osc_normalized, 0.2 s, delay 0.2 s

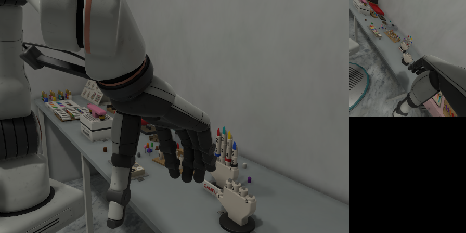R 16 -455 277, 0 0 -100, 100 0 0, 136, tips 21 -15 175, 30 148 177, 6 149 178, -18 150 173, -40 147 146. Base. Camera -328 -705 508, 82 50 -26, 53 -85 2

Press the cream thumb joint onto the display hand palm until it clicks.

[0.000, 0.001, -0.121, 0.000, 0.000, 0.000, -1.00, 0.000, 0.000, 0.000, 0.000, 0.000, 0.000, 0.000, 0.000, 0.000, 0.000, 0.000, 0.000, 0.000, 0.000, 0.000, 0.000, 0.000, 0.000]
